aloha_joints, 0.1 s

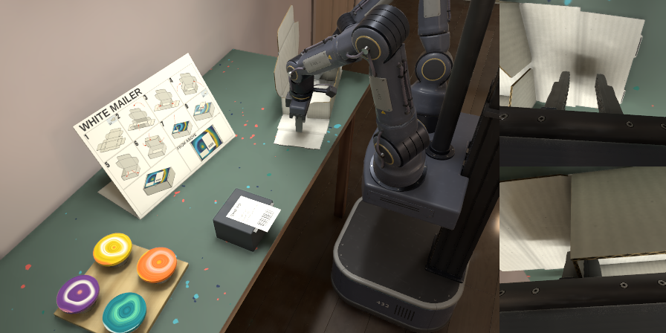R joints -5 16 0 124 -47 20 30, 451 -185 18, 44 10 -89, -21 98 0, 3. L joints -29 14 -16 119 -14 47 34, 376 137 44, 8 -12 -99, -19 97 -13, 33. Torso joints 357. Base. Camera -63 1113 872, 41 -61 -68, -87 -48 -9
[-0.508, 0.249, -0.272, 2.078, -0.240, 0.816, 0.595, 0.30, -0.092, 0.280, -0.007, 2.166, -0.812, 0.351, 0.516, 0.02, 0.357, 0.000, 0.000, 0.000]

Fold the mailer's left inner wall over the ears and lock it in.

[-0.420, 0.258, -0.311, 2.042, -0.251, 0.878, 0.480, 0.42, -0.108, 0.299, -0.043, 2.176, -0.860, 0.317, 0.565, 0.00, 0.356, 0.000, 0.000, 0.000]
